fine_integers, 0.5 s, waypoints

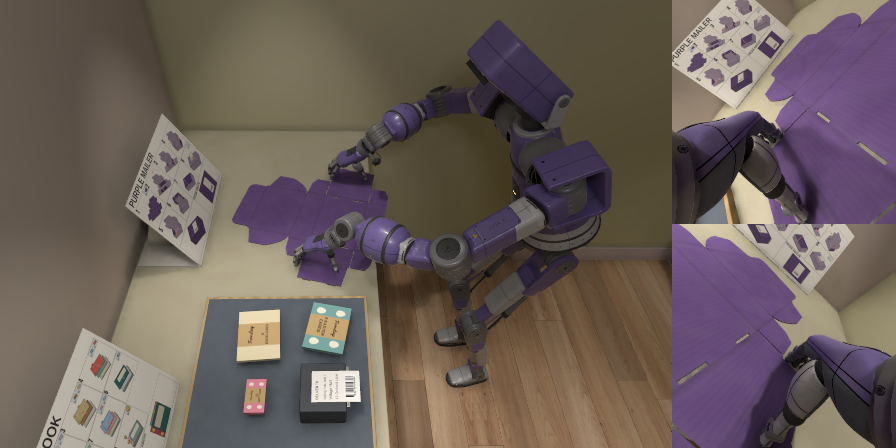R 487 -327 856, -7 -11 -99, 97 -24 -5, 96, tips 15 -12 123, 20 107 124, 3 107 125, -13 106 122. L 637 47 856, 2 13 -99, -87 49 5, 96, tips 15 12 123, 21 -106 124, 3 -108 125, -13 -107 122. Base. Camera 717 965 2048, -10 -67 -74, -99 13 1
48673,-32695,85554,24366,19131,-1916,9600,1505,-1178,12295,2022,10650,12373,332,10667,12477,-1262,10648,12174,63719,4694,85581,-15323,26430,1595,9600,1481,1188,12310,2063,-10643,12392,346,-10840,12498,-1255,-10661,12165,0,0,0

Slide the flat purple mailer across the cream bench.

47395,-31786,85386,23007,20659,-1953,9600,1511,-1182,12294,2149,10434,12494,467,10457,12587,-1261,10647,12110,57250,7091,85489,-17046,25433,1804,9600,1487,1188,12309,2179,-10419,12464,488,-10336,12612,-1260,-10660,12168,-7,7,1
